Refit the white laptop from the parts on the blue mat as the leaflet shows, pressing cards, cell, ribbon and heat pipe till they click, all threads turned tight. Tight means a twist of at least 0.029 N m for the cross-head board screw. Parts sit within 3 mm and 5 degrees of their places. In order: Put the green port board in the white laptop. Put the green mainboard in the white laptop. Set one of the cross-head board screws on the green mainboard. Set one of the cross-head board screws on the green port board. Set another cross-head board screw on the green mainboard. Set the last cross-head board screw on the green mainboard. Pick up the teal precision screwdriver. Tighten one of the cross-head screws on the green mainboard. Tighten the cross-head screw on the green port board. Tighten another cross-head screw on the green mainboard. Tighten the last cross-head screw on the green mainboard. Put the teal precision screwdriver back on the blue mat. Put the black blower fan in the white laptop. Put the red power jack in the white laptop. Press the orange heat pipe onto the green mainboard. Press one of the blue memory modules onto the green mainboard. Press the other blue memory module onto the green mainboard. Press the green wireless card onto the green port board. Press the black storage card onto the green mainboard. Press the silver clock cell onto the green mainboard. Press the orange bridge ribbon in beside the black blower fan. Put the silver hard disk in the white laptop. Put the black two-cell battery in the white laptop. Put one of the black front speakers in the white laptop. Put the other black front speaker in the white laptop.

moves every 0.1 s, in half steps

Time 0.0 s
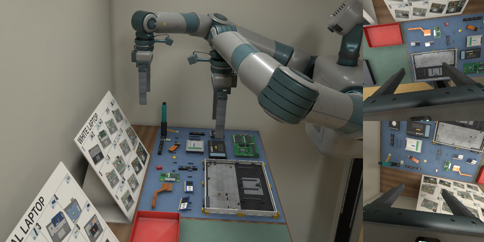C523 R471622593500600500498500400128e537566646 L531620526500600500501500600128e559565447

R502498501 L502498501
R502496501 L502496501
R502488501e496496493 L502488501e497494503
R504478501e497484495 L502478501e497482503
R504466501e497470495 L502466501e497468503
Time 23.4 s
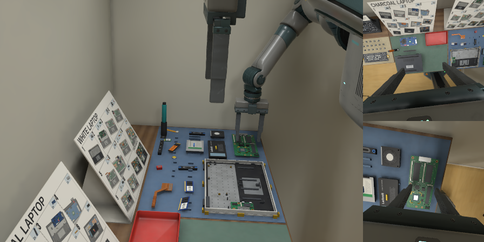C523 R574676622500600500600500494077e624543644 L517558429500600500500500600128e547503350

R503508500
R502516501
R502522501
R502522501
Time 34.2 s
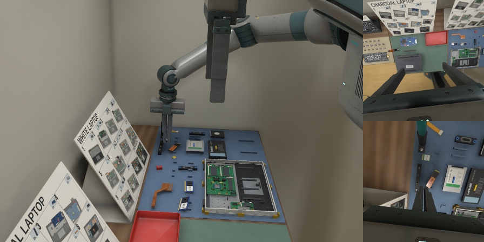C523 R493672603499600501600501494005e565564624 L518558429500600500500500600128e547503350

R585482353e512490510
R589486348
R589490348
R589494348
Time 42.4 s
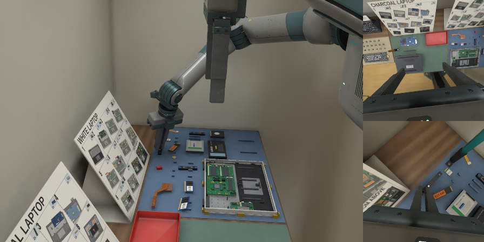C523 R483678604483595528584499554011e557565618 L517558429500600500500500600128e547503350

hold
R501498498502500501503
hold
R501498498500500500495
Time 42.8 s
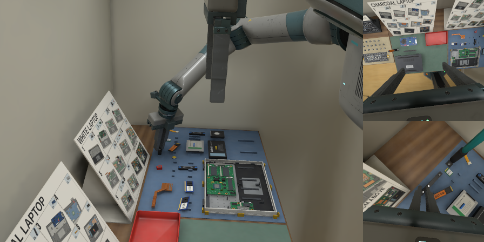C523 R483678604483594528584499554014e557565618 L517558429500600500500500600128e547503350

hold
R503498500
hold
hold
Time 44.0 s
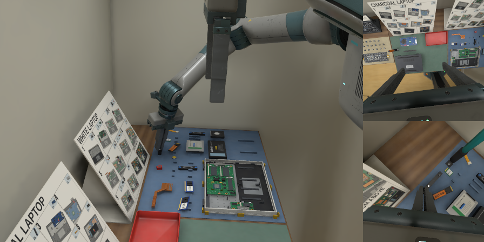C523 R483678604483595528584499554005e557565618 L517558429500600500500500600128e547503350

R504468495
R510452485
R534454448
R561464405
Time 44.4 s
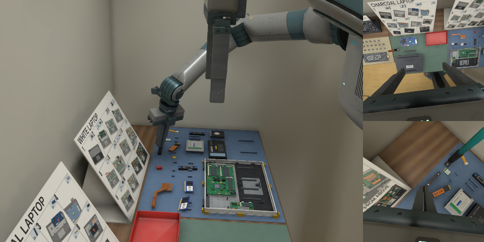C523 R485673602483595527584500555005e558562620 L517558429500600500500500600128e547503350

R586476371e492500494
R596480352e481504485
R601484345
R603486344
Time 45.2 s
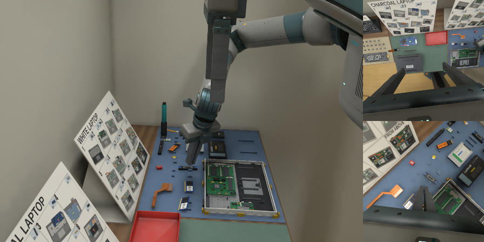C523 R515669555482594528584500554005e549569610 L517558429500600500500500600128e547503350

R603508344500500500500e433568392
R603512344e436578379
R601514345e443584367
R598514353
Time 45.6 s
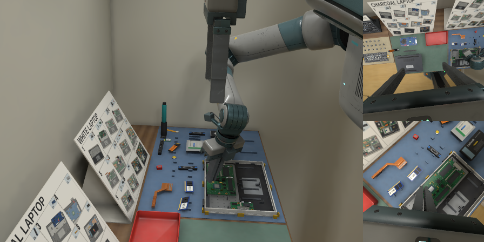C523 R531670530482594528584500554005e539581592 L517558428500600500500500600128e547503350

R587516370
R573516390
R552522426
R530526460
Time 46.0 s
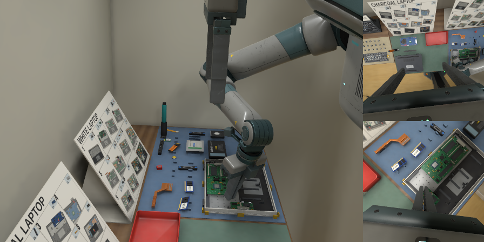C523 R543673513482594528584500554005e535593573 L517558428500600500500500600128e547503350

R514522486
hold
R503504500
hold
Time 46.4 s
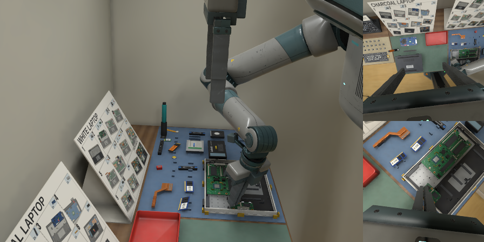C523 R545676510483594528584500554005e536595571 L517558428500600500500500600128e547503350

hold
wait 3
R502500504
hold
hold
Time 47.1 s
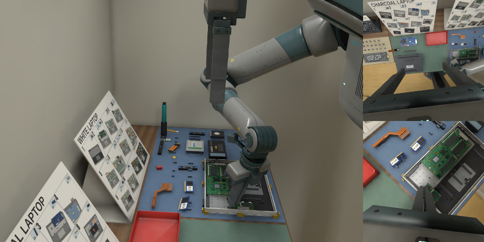C523 R545676510483594528584500554005e536595571 L517558428500600500500500600128e547503350

R502498501
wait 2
R500502500
R500506500
R500510500
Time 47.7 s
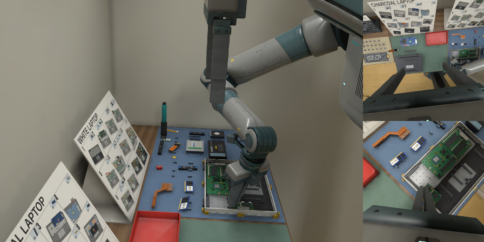C523 R545677510483594528584500554005e536595571 L517558428500600500500500600128e547503350

R502510501
R502508501
R502506501
R502504501
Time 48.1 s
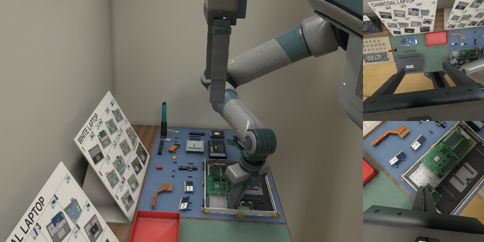C523 R545678510483595528584499554005e536596571 L517558428500600500500500600128e547503350

hold
hold
hold
R500498500500500500510
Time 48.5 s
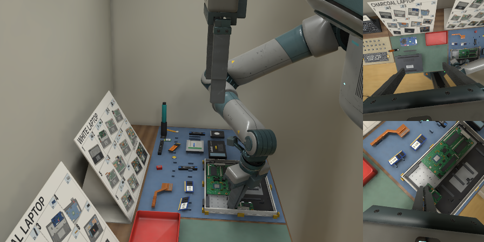C523 R545679510483594528584500554005e536596571 L518558428500600500500500600128e547503350

R500498500500500500505
R498496499
R501482498
R498464506499500502500
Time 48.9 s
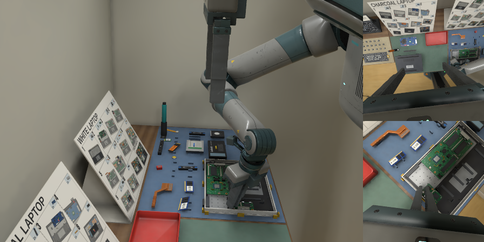C523 R545678510483594528584499554009e536596571 L517558428500600500500500600128e547503350

R479452539501496506500
R456454580505490509500
R433464618508486512500
R421474639510484513509e521416617
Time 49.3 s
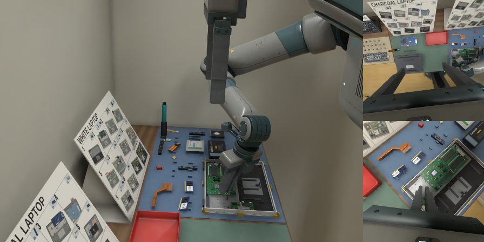C523 R539671519478593529581502558009e536588580 L517558428500600500500500600128e547503350

R412480650512482514500e532414620
R411484652512482514500e541416618
R411486652513482516500
R411488652513482516500
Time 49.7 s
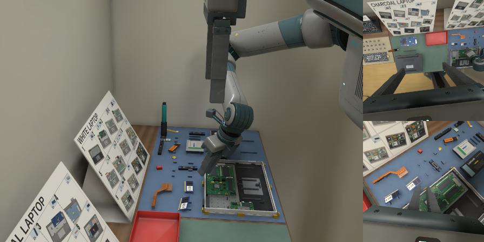C523 R522669546466589532574504567018e542575599 L517558428500600500500500600128e547503350

R411492652514482514500
R410494653514482514500
R412498655514482514500e562450573
R413502653516482515500e561460565
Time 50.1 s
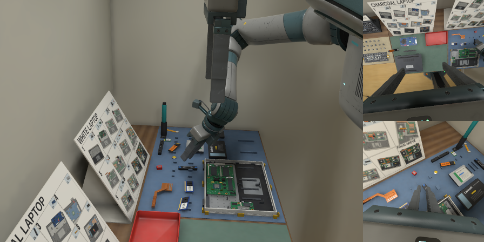C523 R509668567458584534568504573018e552566614 L517558428500600500500500600128e547503350

R412506650516482515500e568480560
R412508650516482515500e565494550
R415508647516484515500
R420508641516486513500
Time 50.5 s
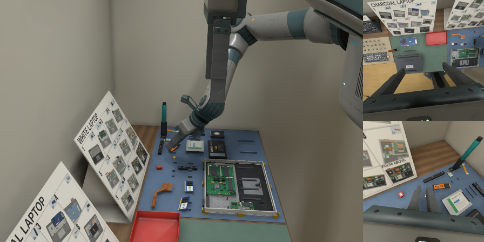C523 R493670594447576537560502580018e562563623 L517558429500600500500500600128e547503350

R431508621514488511500
R444512599512490510500
R464516564
R481520533505496504500
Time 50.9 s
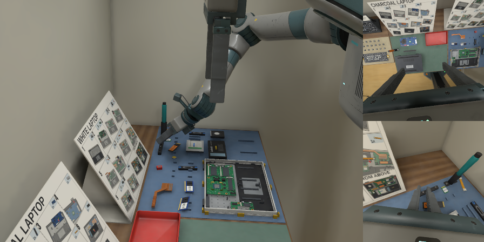C523 R484673610442571539555500583018e566563625 L517558429500600500500500600128e547503350

R493516512
hold
hold
hold
hold
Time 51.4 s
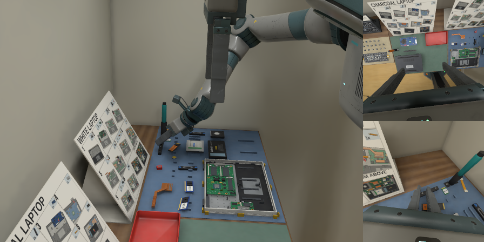C523 R483675611441571539555500584018e566565625 L517558429500600500500500600128e547503350

hold
hold
hold
R503496497
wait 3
R501504498499500502493
R500510497
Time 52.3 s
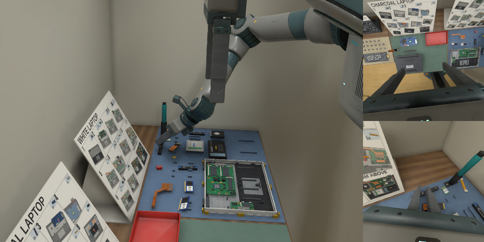C523 R483674611441571539555500584018e566565625 L517558429500600500500500600128e547503350

R501514496
R500510497502498501500
R501506498
hold
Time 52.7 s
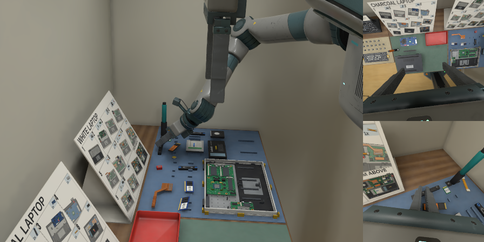C523 R483677610441571539555500584011e565566624 L517558429500600500500500600128e547503350

R504500498500500500500
hold
R501498498500500500497
hold
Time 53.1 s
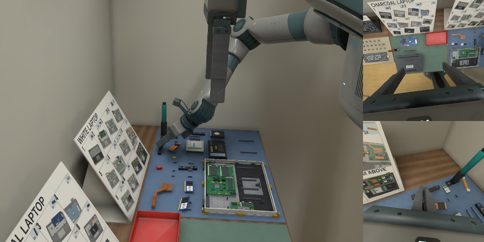C523 R483677610440571539554500584007e565566624 L517558429500600500500500600128e547503350

hold
hold
R503496500500500500493
hold
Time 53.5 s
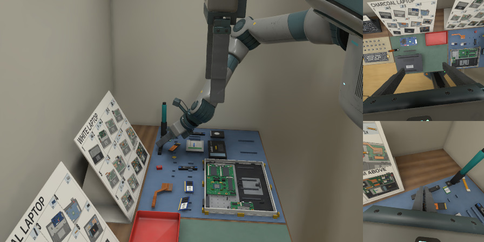C523 R483677610440571538554500584005e565566624 L517558429500600500500500600128e547503350

hold
hold
R501494498
R503486497
R503472497
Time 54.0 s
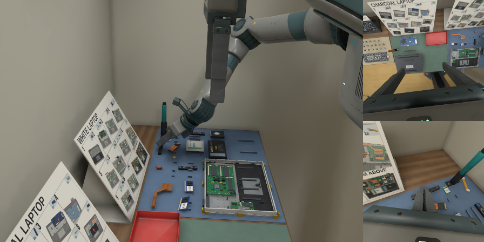C523 R483677610441571538554500584005e565566624 L517558429500600500500500600128e547503350

R509458492
R538454472e514478514
R574458446e519484515
R605468423e520494513
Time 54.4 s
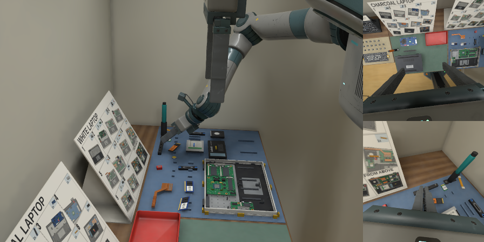C523 R490670605441571538554500584005e568563627 L517558429500600500500500600128e547503350

R623476411e515508507
R630488402
R633498402e509548492
R630510405e510568485
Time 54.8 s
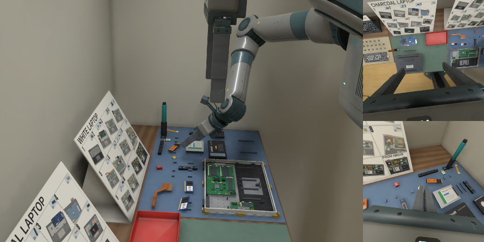C523 R510668591441571538554500584005e571565627 L518558429500600500500500600128e547503350

R624516410
R605522420
R585524435
R557526458
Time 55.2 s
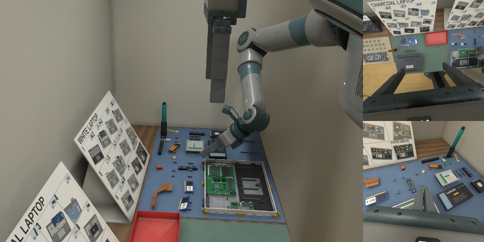C523 R525671580440571538554500584005e571577624 L518558429500600500500500600128e547503350

R532526477
R514518488
hold
R504502498
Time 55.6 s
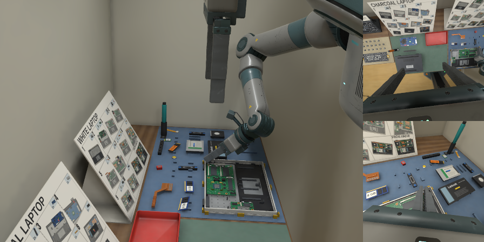C523 R529675577440571539554500584005e570581622 L517558429500600500500500600128e547503350

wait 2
R503502500
R502506501
R501508498
R501508498
